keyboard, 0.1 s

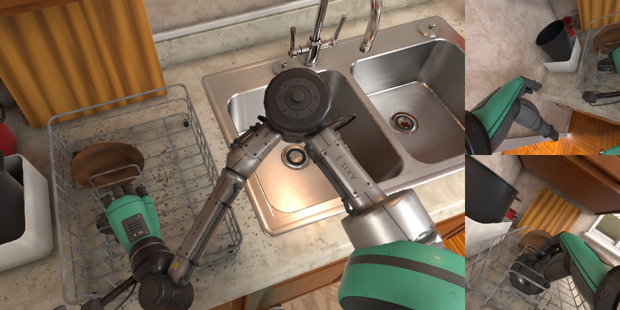R -220 620 253, -38 79 48, -33 -60 73, 14, tips 15 35 123, 24 64 125, 4 64 125, -12 62 121, -28 64 109. L -254 462 -13, 0 100 0, 90 0 -43, 96, tips 15 12 123, 21 -106 124, 4 -106 125, -13 -107 122, -28 -104 102. Camera 914, -1 85 52, 100 1 0

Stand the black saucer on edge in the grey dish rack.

R> z4 thumb 0 -3 0 index -1 0 0 ring 0 2 0 little 0 2 0
